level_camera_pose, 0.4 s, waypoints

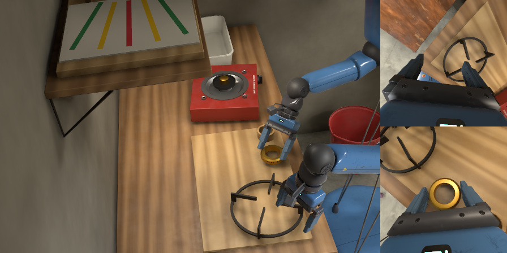R 146 1242 1240, -43 75 -50, -75 1 66, 79. L 166 1143 894, -23 97 3, -60 -16 78, 94. Base. Camera 1291, -7 66 74, 99 10 0
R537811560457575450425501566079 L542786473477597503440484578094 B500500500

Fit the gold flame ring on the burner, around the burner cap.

R526792584446575462443500582066
